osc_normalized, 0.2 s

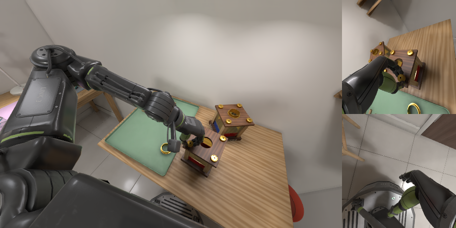R -63 -311 445, 37 52 -77, -37 -67 -64, 96, tips 15 -12 123, 21 106 124, 4 106 125, -13 107 122, -28 104 102. L 322 23 1021, -1 0 -100, -49 87 0, 17, tips 15 -30 124, 24 -62 125, 7 -62 125, -10 -43 55, -22 -42 51. Base. Head 19 48. Camera 94 26 1424, 63 22 -74, 32 -95 0

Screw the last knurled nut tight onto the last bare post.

[0.000, 0.000, 0.000, 0.000, 0.000, 0.000, -1.00, 0.000, 0.000, 0.000, 0.000, 0.000, 0.000, 0.000, 0.000, 0.000, 0.000, 0.000, 0.000, 0.000, 0.000, 0.000, 0.004, 0.009, -0.004, 0.000, 0.000, 0.000, 0.97, 0.000, 0.000, 0.000, 0.000, 0.000, 0.000, 0.000, 0.000, 0.000, 0.000, 0.000, 0.000, 0.000, 0.000, 0.000, 0.000, 0.000, 0.000, 0.000, 0.000]
